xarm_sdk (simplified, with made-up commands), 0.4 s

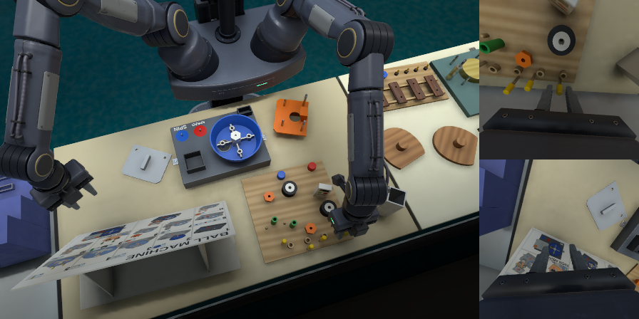R 455 -502 183, 0 0 -100, -49 87 0, 41. L 703 135 65, 24 0 -97, 1 100 0, 26. Base. Camera 781 -185 913, -40 11 -91, 27 96 0
right.set_servo_cartesian([455.1, -501.6, 183.3, 179.8, 0.1, -150.7])
right.set_gripper_position(314)
left.set_servo_cartesian([703.4, 134.9, 64.5, 179.8, 13.8, 179.4])
left.set_gripper_position(201)
base.move(0.0, 0.0, 0.0)

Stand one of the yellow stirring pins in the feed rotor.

right.set_servo_cartesian([454.9, -501.6, 183.4, 179.8, 0.1, -150.7])
left.set_servo_cartesian([703.2, 135.2, 61.7, 180.2, 13.9, 179.5])
left.set_gripper_position(0)
